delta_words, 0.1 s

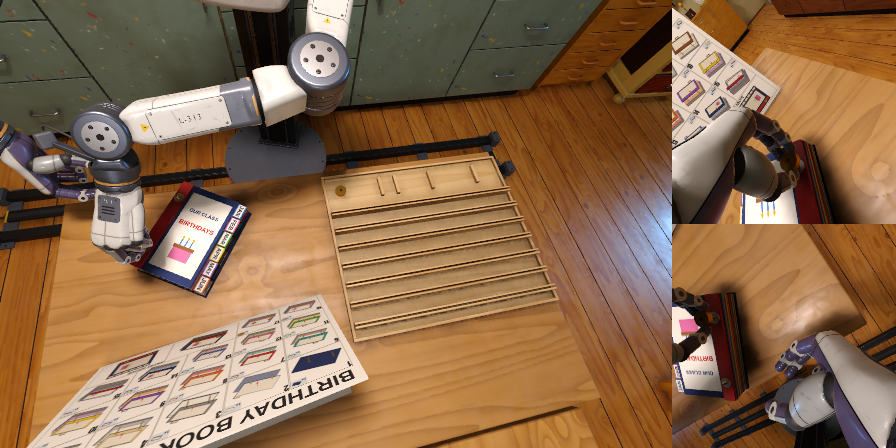R -416 555 323, 87 43 25, -30 85 -42, 36, tips 15 22 125, 24 73 126, 6 72 125, -10 40 67, -21 39 60. L -330 573 198, 0 100 0, 15 0 99, 17, tips 15 -31 124, 24 -63 126, 6 -61 125, -10 -43 56, -22 -42 51. Base. Camera 656, 7 92 40, 100 -8 0

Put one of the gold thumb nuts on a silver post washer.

R right 0 open 1t500500500i500500499m500500500l500501500 L right 0 tipaway 0 close 15t503486496i498510497m500505498r500500500l500500500
